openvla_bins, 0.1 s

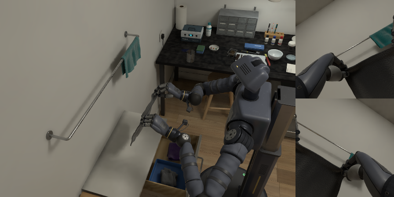R 47 -24 1485, -91 20 36, -38 -75 -54, 0, tips 13 43 124, 22 51 126, 3 51 126, -13 47 122, -27 49 110. L -17 107 1347, -81 -3 59, 37 75 55, 0, tips 15 -41 125, 21 -54 126, 4 -50 127, -13 -47 122, -28 -48 109. Base. Camera 1458, -6 -73 -68

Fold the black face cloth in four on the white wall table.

130 127 135 125 135 121 0 128 128 128 128 128 128 128 128 128 128 128 128 128 128 128 130 128 135 125 134 121 0 128 128 128 128 128 128 128 128 128 128 128 128 128 128 128 128 128 128
